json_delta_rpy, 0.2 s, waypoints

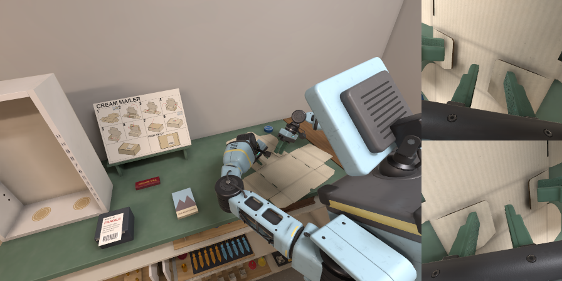R 627 -119 35, -4 57 -82, -6 82 57, 36. L 621 -7 34, 3 -56 -83, -4 83 -56, 36. Base. Camera 8 561 753, 74 -34 -58, -47 -88 -8

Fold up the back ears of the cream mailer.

{"right": {"position": {"x": 0.0, "y": 0.1, "z": 1.1}, "rotation": {"roll": -0.5, "pitch": -0.1, "yaw": 0.0}}, "left": {"position": {"x": -1.1, "y": 0.9, "z": 0.0}, "rotation": {"roll": 0.1, "pitch": 0.0, "yaw": 0.0}}, "base": {"forward": 0.0, "left": 0.2, "turn_left": 0.0}}
